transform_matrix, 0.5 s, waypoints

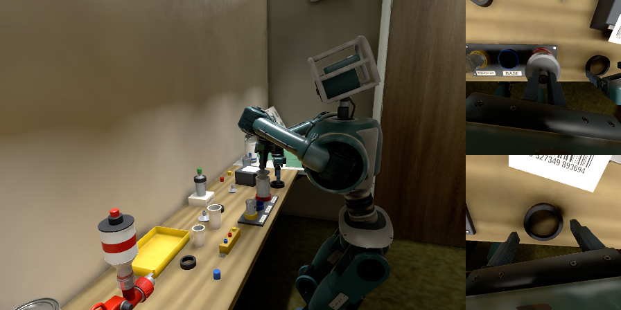R 328 -369 51, -1 0 -100, 26 -97 0, 90. L 361 -173 178, 13 -3 -99, -26 -97 0, 16. Base. Camera 66 1090 606, 32 -91 -28, -95 -32 -5
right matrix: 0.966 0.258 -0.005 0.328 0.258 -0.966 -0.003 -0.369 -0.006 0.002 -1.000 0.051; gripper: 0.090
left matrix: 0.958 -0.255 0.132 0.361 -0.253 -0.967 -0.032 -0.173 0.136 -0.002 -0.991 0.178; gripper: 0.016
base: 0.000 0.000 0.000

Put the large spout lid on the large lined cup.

right matrix: 0.966 0.258 -0.005 0.328 0.258 -0.966 -0.003 -0.369 -0.005 0.002 -1.000 0.051
left matrix: 0.962 -0.236 0.137 0.363 -0.233 -0.972 -0.036 -0.173 0.141 0.003 -0.990 0.162; gripper: 0.007
